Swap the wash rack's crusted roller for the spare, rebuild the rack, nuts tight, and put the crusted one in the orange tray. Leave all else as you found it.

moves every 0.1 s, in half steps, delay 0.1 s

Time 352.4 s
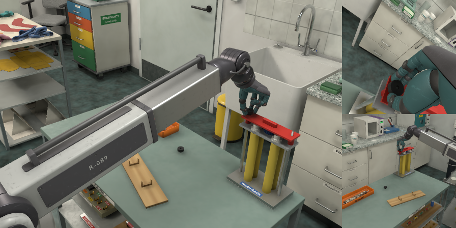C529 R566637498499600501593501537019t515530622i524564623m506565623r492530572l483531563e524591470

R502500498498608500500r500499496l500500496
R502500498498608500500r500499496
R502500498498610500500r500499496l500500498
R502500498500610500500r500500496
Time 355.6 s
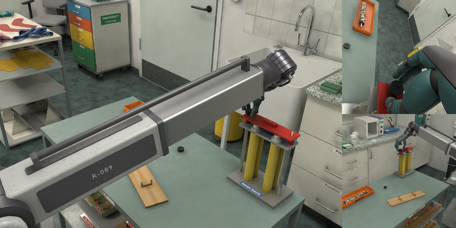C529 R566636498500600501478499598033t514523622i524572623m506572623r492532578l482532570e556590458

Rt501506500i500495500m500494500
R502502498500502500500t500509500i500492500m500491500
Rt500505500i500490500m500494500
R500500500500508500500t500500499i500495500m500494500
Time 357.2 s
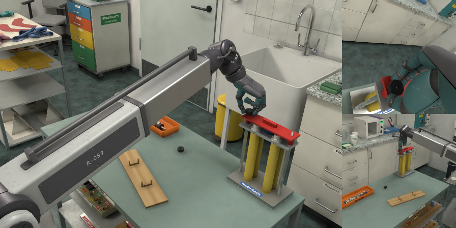C529 R566637498499600501595501469020t515530622i524565623m506565623r492529568l483530559e523590485

R504500499498608500500
R502500498498600502500r500500497
R502498498498564502500
R502498498498524500500
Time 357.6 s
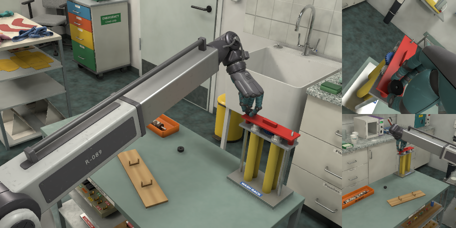C529 R566637498500600500556500417020t515529622i524564623m506564623r492528565l483531557e532590500

Rr500501498
Rt502514496i499494499m500493497
Rt502509497i499496499m500495498r500500498
R502498498t501503499i500499499m500498499r500499500
Rt500499500i500501500m500501500
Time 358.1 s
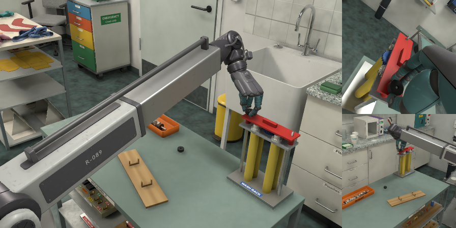C529 R566637498501600500554500416021t515529622i524565623m506565623r492528565l483531557e532590501

Rr500500501
R502498498502492500500i500501500m500501500
R502498498502454500500t500499500i500501500m500501500
R500498498500416500500t500497500i500503500m500503500
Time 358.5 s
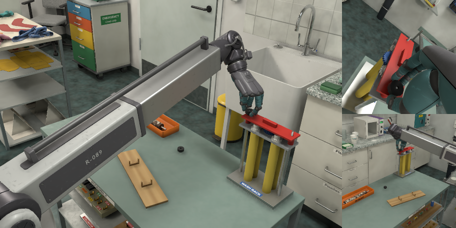C529 R567637499500600501565501424024t515527622i524566623m506566623r492528566l483531557e530590498

R498498498498396500500t500495499i500505500m500506499r500500503l500500503
R498500498498392498500r499501506l500500504
R500500498500392498500t500498500m500503500l499500509
R501500496502392498500r500500505l499500505
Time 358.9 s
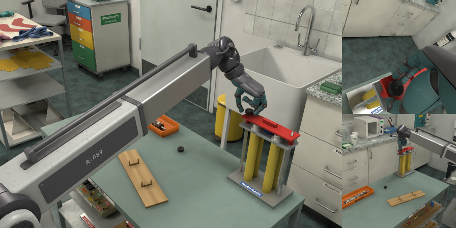C529 R566637499499600499600500491034t514523622i524571623m506572623r492529571l483531561e522590480

R501500496502392498500t501501500r500501503l500500506
R503500495502392498500r500501503l500500505
R505498495500392500500r499502504l500501506
R505498497502394500500l500502504
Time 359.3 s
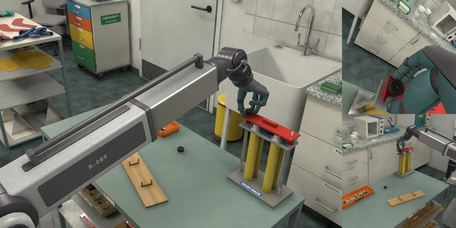C529 R566637498500600499576501565033t515523622i524571623m506572623r492530576l482531568e529590462

R503500497502392500500r500501502l500501502
R503500497502392500500l500501501
R504500499502392502500
R504500499502400502500
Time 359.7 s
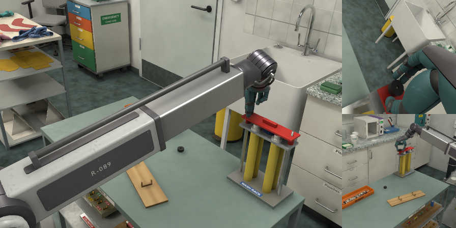C529 R566637498501600499507501600033t515524622i524571623m506572623r492531578l482532570e548590457

R504500499502436502500
R503500497502476502500
hold
hold
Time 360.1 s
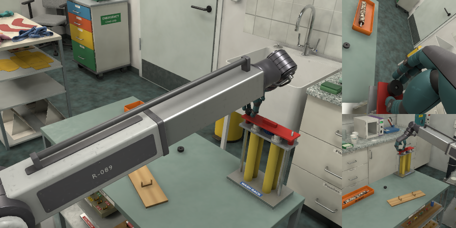C529 R566637498500600501478499598033t515524622i524571623m506572623r492531578l482532570e556590458

R500500500t500501500m500498499
Rt500504500i500497500m500494499
R500500500500502500500t500508500i500493500m500491500
R502500498500510500500t500510500i500490500m500490500
R502500498500546500500t500502500i499500500m501500500
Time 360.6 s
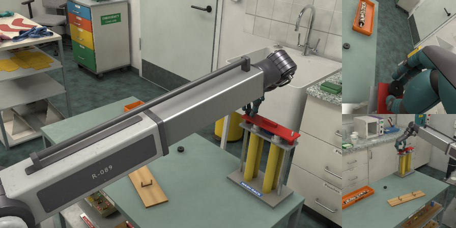C529 R566637499500600501480500598023t515528622i524567623m506566623r492531578l482532570e555590458

R502500498500584500500t500505498i499501499m500499498r500499497l501500499
R500500498500602500500t501510496i499499499m500498498r500499496l502499496
R498500500502608500500t502511496i499496498m499496498r500499496
R498498500502606498500t503511496m500495498r500499496l502499496
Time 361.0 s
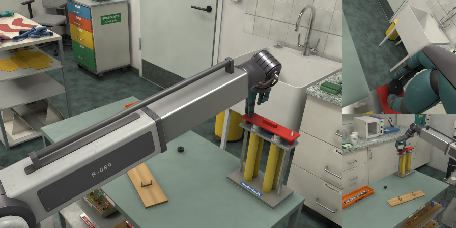C529 R567637498499600500548501588021t513530621i523566622m506565622r492530575l483531567e537591458

R500498500500606498500t503511496i499495499r500499496l501499496
R500498502500606498500t503512496i500494499m500494498r500499496l501499496
R500498502500608498500r500499496l501499496
R502498502500608500500r500499496l501500496
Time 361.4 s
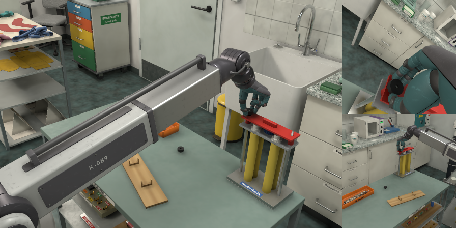C529 R566637498499600500596501528020t513530621i524566622m506565622r492529571l483530562e524591470

R502498502500608500500r500499496
R504498501500608500500r500499496l500500498
R504498501498608500500t504512496r500499496l500500498
R504498501498610502500
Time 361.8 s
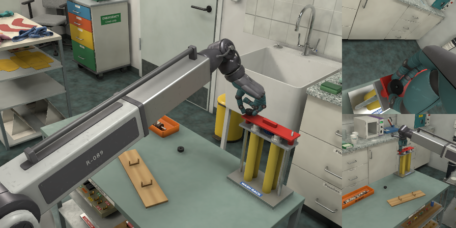C529 R566637498500600502592501460020t513530621i524565622m506564622r492528568l483530559e524590490

R504498499498600502500
R504498499498562500500r500501498l500501499
R504498499498524500500
hold
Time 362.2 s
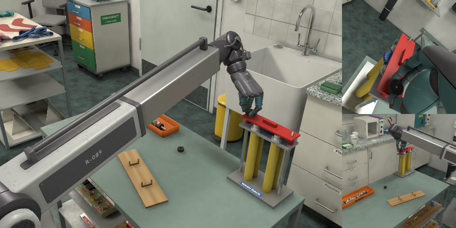C529 R566637498501600501554500416020t513530621i524565622m506564622r492528565l483531556e532590501

Rt505513496i499495499r499501498
Rt503510498i499496500m500496499r500500498
Rt501503500i500499500m500499500r500500499
R502496500t499500500i501500500m500501500r500500501
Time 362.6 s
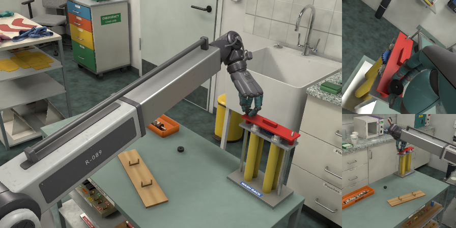C529 R566637498501600500554500416020t513530621i523565623m506564622r492529564l483531556e532590501

Rt500500499i500501500r500500501
R502498498500490502500t500499499m500501499
R502498498500454500500i500501500m500501500
R502498498500416500500t500498500i500503500m500503500
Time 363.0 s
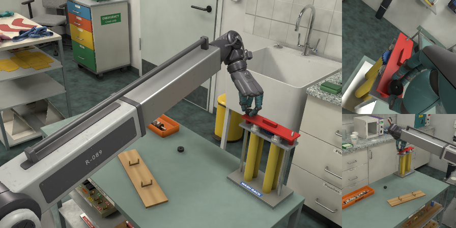C529 R566637498500600500560500420023t513528621i524567623m506566622r492529565l483531556e530590498

R498498498500398500500i500502500
R498500498500392498500m500502500
R501500496500392498500t501498500m500502500r500500503l500500502
R503500497500392498500t502498501i500501500l500500508
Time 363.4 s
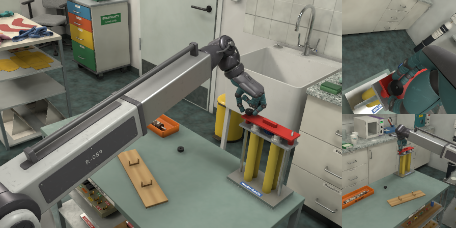C529 R566637499499600500598500482027t513526621i524569623m506569622r492529565l483531556e522590480

R501500496502392498500t502498501i500502500m500502501r499502509l500499508
R501500496502392500500l499501507
R503498495502392500500i500502500r499502506l500501503
R505498497502392500500t500499500l500501502
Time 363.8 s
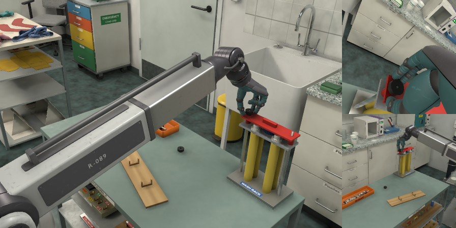C529 R566637498500600499582501557032t515524622i524570623m506571623r492530574l482531565e529591462

R505500497502392500500r500501503l500501505
R505500497502392500500
R505500497502392500500l500501502
R505500497502398502500l500501502
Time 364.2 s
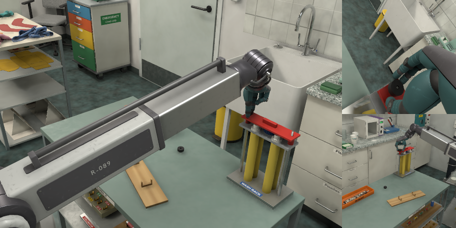C529 R566637498501600499517501599033t515523622i524571623m506571623r491532578l482532569e547590457

R502500498502436502500
R502500498502476502500
Rl500500501
hold
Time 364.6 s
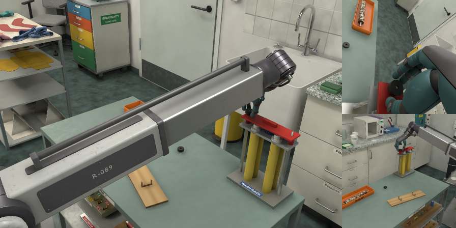C529 R566637498500600501478500598033t515523622i524571623m506571623r491532578l482533570e555590458

Rt500502500i500499500m500498500
Rt500505500i500496500m500495500
R502500500t500509500i500492500m500491500
R502500500500502500500t500510500i500490500m500495500
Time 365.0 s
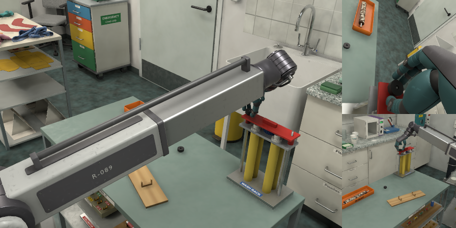C529 R566637498500600501478499598024t515528622i524568623m506567623r491532578l482532570e556590459

R500500498500510500500t500501500i500495500m500497500
R500500498500544500500t501503499i500499500m500497499
R502502498500584500500t502508497i499497499m500494498r500499498l501500499
R501500496502604500500t503515495i499494499m500492497r500499496l501499496
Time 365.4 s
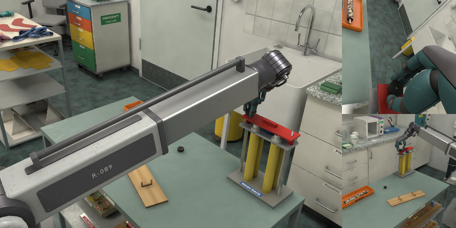C529 R566637498500600500520500598021t514529622i524565623m506565623r491531578l482532569e547590457

R500500498502608500500t503516494i498492498m499491496l502499496
R500500498502608500500t502515495r500499496l502499496
R500500498500606498500r500499496l502500496
R500498498500606498500m500492497r500499496l501499496
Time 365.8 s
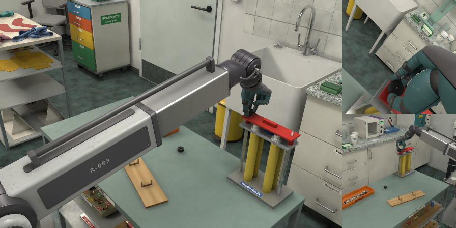C529 R566637498499600500578501563019t515530622i524565623m505564623r492530574l483531564e529591462

R502498500500608500500r500499496l501499496
R502498498500608500500r500499496l500499496
R502500498498610500500
R502500498498608500500r500499496l500500498
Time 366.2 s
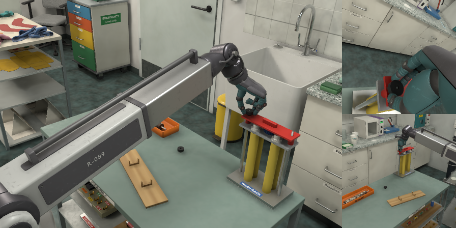C529 R566637498499600501598501478020t514530622i524565623m506564623r492529569l483530559e522591479

R502500498498608500500r500499496l500501498
R502500498500608502500
R502500498498602502500r500500496
R502498498498564502500
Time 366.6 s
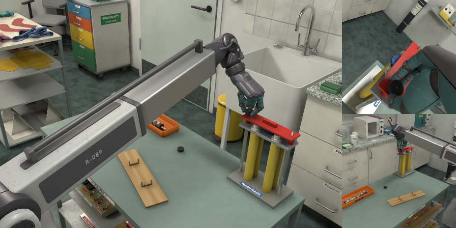C529 R566637498500600501558500418019t514530622i524565623m506564623r492528565l483531557e530590498

hold
hold
R500500498498502500500
hold
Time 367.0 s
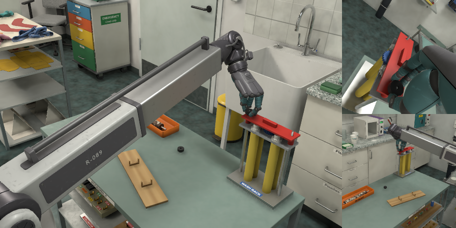C529 R566637498500600500554500416019t514530622i524565623m506564623r492528565l483531557e532590501

hold
R500498498t502511497i499494499m500494498
R500498498502498500500t501504499i500498499m500498499r500500499
Rt500499500i500501500m500501500r500500501
R502498498500490500500r499500500
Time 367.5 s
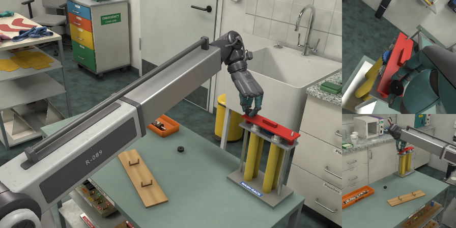C529 R566637498500600501555500417022t514528622i524566623m506566623r492528566l483531557e532590501

R502498498500454500500t500499500m500501500r500500499
R500498498500416500500t500499500i500501500m500501500r500500499
R498498498500398500500t500497500i500503500m500503500
R501498496500394498500t500495500i500505500m500505500r500500503l500500503
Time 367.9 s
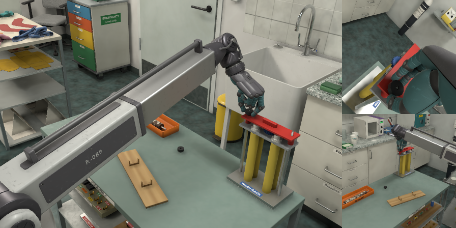C529 R566637499499600500593501463027t515526622i524568623m506568623r492528566l483531557e524590490

R501500496500392498500t500496500r500501506l499500505
R501500496500392498500l499501510
R500500498500392498500i500501500l500500505
R503500497502394498500r499501504l500501505
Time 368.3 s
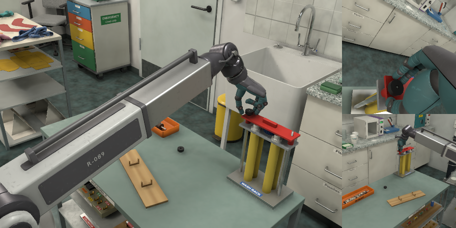C529 R566637498500600499592501540033t515523622i524571623m506571623r492529572l482531565e523591470

R505498495502392500500
R505498495502392500500r499501503
R505500497502392500500m501500500r500501503l500501502
R505500497502394500500r500501503l500501502
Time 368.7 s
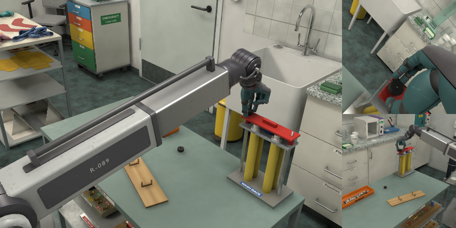C529 R566637498501600499544501590033t515523622i524571623m506571623r491530576l482532567e537591458

R505500497502394502500
R504500499502398502500l500500503
R502500498502434502500
hold
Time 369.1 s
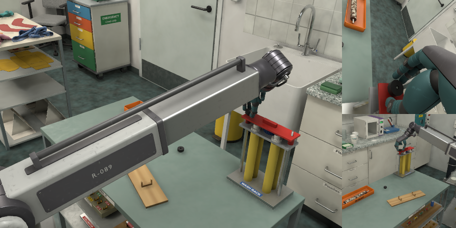C529 R566637498501600500479500598033t515523622i524571623m507571623r491531578l482532570e555590458

hold
hold
R502500500t500502500i500498500m500498500
R502500502t500506500i500494500m500494500
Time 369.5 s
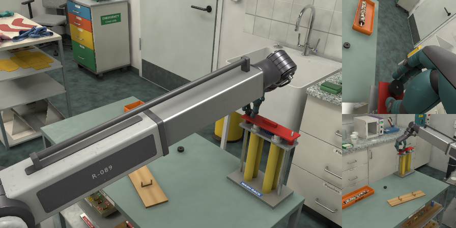C529 R566637498500600500479500598033t515523622i524571623m507571623r491531578l482532570e555590458

Rt500509500i500491500m500491500
R502500498500508500500t500510500i500494500m500494500
R502500498500546500500t500499500i500494499m500494500
R500500498500584500500t501504498i499497499m499497498
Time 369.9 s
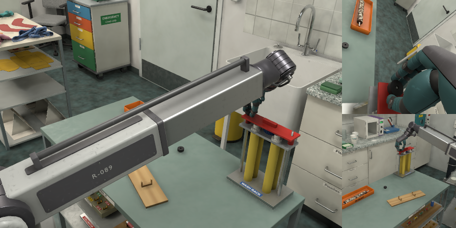C529 R566637499500600500501500600022t514527623i524564623m507564624r491531578l482532570e552590458

R500500498502604500500t502510496i499495499m499495497r500499497l501499498
R503500497502608500500t503517494i499494498m499492496r500499496l502499496
R502498498502608498500i499493499r500499496
R500498498500606498500r500499496l502500496
